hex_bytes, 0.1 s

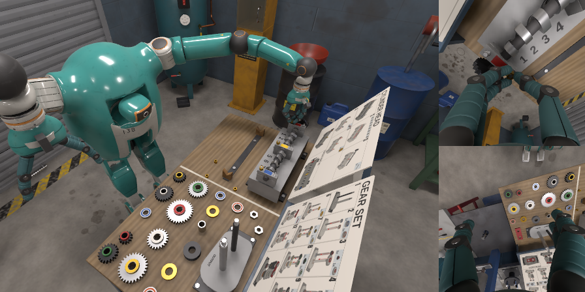R -337 424 347, 0 100 0, 69 -1 73, 126, tips 0 -75 146, 12 74 147, -12 74 147. L 316 653 841, -1 100 -1, -98 -1 -19, 1, tips 0 11 146, 12 -8 147, -12 -7 146. Base. Camera 1629, 1 70 72, 100 -1 0

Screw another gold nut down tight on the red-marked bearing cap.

8008008008008008000008008008008008008008008008007F37F98027F4809AE1FFF800800800800800800800800800800800800
